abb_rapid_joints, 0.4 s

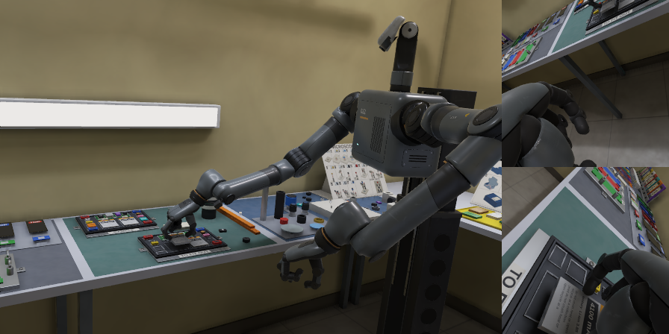R joints 37 14 -37 57 10 -48 26, 710 -129 36, 5 -13 -99, 97 22 2, 30, tips 16 15 110, 27 78 111, 6 45 63, -14 43 56. L joints 22 98 -70 108 -42 9 115, 438 339 100, 1 0 -100, -84 55 -1, 16, tips 17 -24 108, 26 -69 109, 6 -44 75, -13 -40 66. Torso joints 701. Base. Camera 765 1242 588, -20 -96 -21, -98 19 8
T_ROB_R: MoveAbsJ [37.5,14.0,-36.9,56.7,10.3,-47.8,26.3], vmax, fine, tool0;
T_ROB_R: g_MoveTo 29.9;
T_ROB_R: Set_thumb [16.0,15.2,110.4];
T_ROB_R: Set_index [26.8,78.0,111.4];
T_ROB_R: Set_middle [5.6,45.2,63.3];
T_ROB_R: Set_ring [-13.5,42.6,56.3];
T_ROB_L: MoveAbsJ [22.3,97.7,-69.7,107.9,-41.6,8.5,114.8], vmax, fine, tool0;
T_ROB_L: g_MoveTo 16.3;
T_ROB_L: Set_thumb [17.3,-23.6,107.6];
T_ROB_L: Set_index [26.0,-68.9,109.1];
T_ROB_L: Set_middle [5.6,-43.9,74.8];
T_ROB_L: Set_ring [-13.1,-40.0,66.3];
Set_torso [701.4];
Set_base [0.0,0.0,0.0];

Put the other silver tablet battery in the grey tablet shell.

T_ROB_R: MoveAbsJ [40.1,10.8,-38.1,48.6,9.3,-43.0,27.9], vmax, fine, tool0;
T_ROB_R: g_MoveTo 14.4;
T_ROB_R: Set_thumb [18.2,31.1,106.4];
T_ROB_R: Set_index [25.8,62.9,106.4];
T_ROB_R: Set_middle [5.6,45.3,63.3];
T_ROB_R: Set_ring [-13.3,41.8,57.0];
T_ROB_L: MoveAbsJ [22.5,97.7,-69.9,108.0,-41.8,8.5,115.0], vmax, fine, tool0;
T_ROB_L: Set_thumb [17.4,-23.1,107.6];
T_ROB_L: Set_index [25.8,-69.4,108.5];
T_ROB_L: Set_middle [5.6,-43.8,74.3];
T_ROB_L: Set_ring [-13.3,-40.1,65.9];
Set_base [0.1,0.0,0.0];
